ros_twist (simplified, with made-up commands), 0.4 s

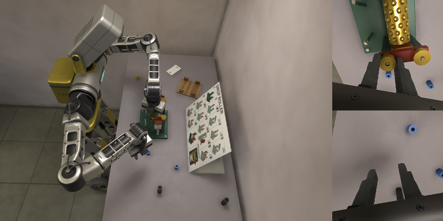R 319 -320 153, 0 0 -100, 79 62 0, 36. L 370 -106 175, 0 0 -100, 93 -37 0, 24. Base. Camera 393 -799 1166, 4 59 -80, 100 2 6

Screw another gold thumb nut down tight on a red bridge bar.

right_twist: {linear: {x: 0.000, y: 0.000, z: 0.000}, angular: {x: 0.00, y: 0.00, z: 0.00}}
right_gripper: {position: 0.036}
left_twist: {linear: {x: 0.000, y: 0.000, z: 0.000}, angular: {x: 0.00, y: 0.00, z: -1.94}}
left_gripper: {position: 0.000}
cmd_vel: {linear: {x: 0.000, y: 0.000}, angular: {z: 0.000}}
